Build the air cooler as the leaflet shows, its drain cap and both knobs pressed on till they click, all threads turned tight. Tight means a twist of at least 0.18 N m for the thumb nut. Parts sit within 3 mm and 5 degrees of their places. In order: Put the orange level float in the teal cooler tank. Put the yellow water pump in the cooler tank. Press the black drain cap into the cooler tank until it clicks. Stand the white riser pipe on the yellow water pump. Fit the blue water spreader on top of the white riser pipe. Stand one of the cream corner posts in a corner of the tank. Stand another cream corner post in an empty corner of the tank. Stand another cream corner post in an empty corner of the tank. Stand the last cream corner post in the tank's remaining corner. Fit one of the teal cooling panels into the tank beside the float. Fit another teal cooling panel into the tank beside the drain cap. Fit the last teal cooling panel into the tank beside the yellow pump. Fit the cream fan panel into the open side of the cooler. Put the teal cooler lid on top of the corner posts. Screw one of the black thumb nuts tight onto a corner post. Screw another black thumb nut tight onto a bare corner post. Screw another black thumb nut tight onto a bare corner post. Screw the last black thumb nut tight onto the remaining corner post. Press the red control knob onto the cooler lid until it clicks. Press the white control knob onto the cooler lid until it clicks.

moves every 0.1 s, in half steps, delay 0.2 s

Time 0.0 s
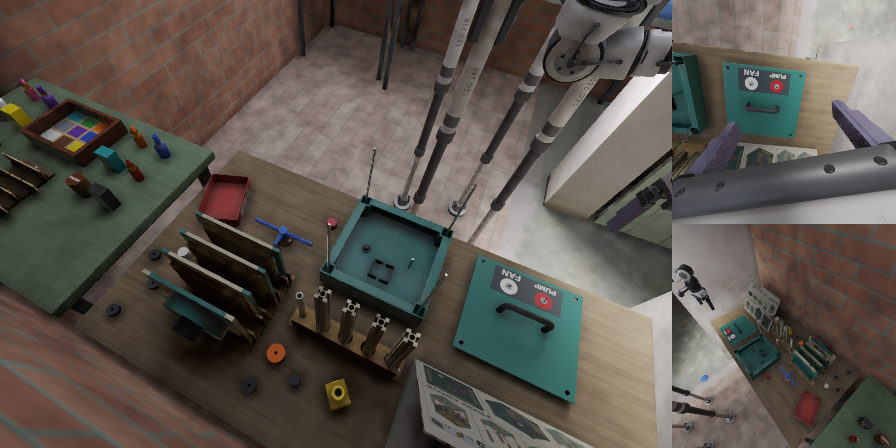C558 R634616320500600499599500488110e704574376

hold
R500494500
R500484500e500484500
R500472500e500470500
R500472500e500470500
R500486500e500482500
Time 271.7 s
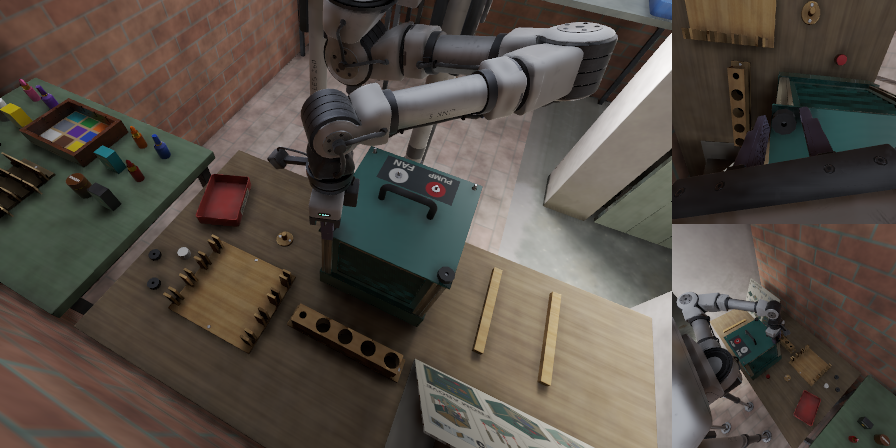C558 R499629329500600499492501600038e584564361

R500500500500378500500e501502501
R500500500500378500500e503512497
R500500500500378500500
R499500501500378500500e501504499
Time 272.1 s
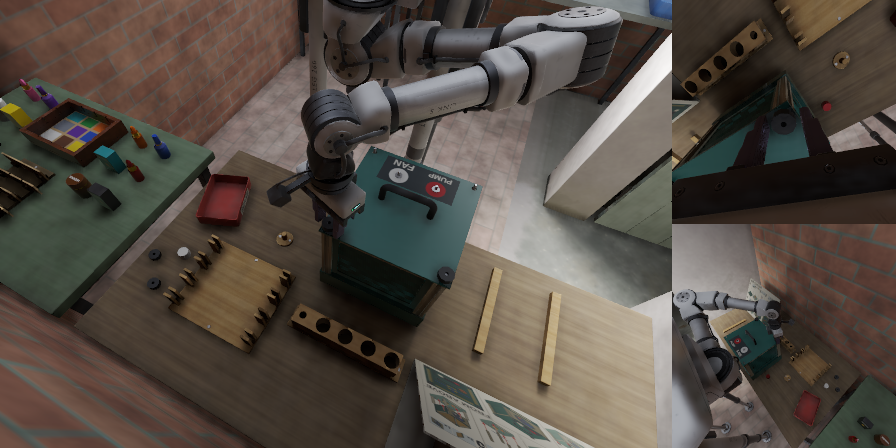C558 R499629329500600500412500547038e583563362

R500500500500378500500e500498500
R500500500500378500500e501506499
R500500500500376500500e499496501
R500500500500376500500e501508499
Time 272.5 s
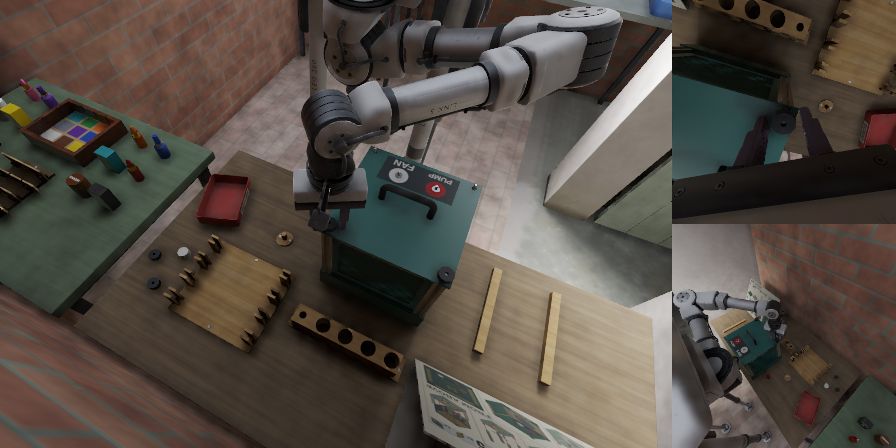C558 R499629329500600500404500473038e583562362

R500500500499386499484e500504497
R500500500500426500500
R500500500500470500500
hold
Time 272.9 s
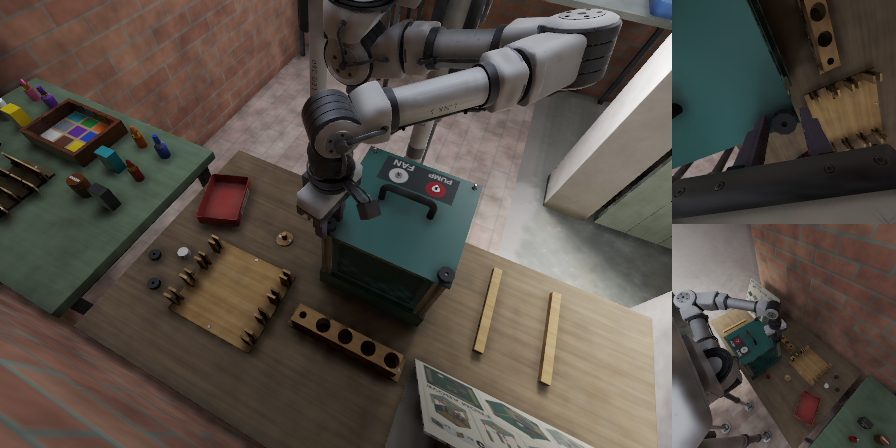C558 R499629329500600499448499414034e583563362

hold
hold
R500500500500500500493
R500500500500500500504
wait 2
R500500500500550500500
R500500500500600500500
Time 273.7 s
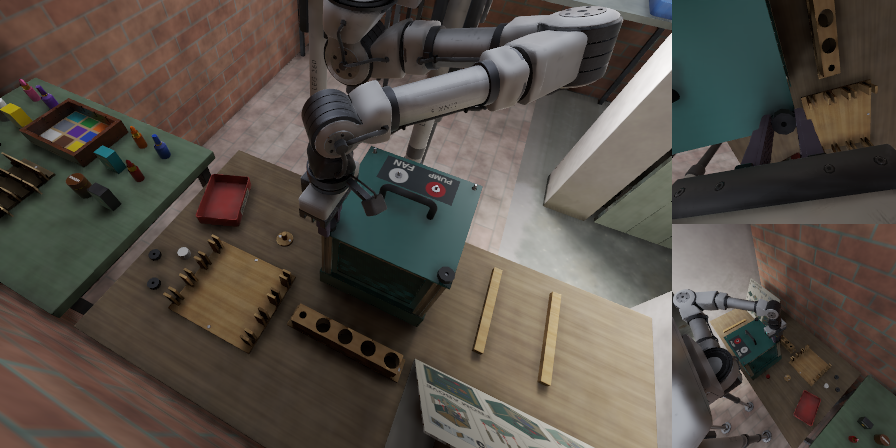C558 R499629329500600499451499413026e583562362

R500500500500622500500
R500500500500622500500
R500500500500622500500e505546487
R500500500500622500500
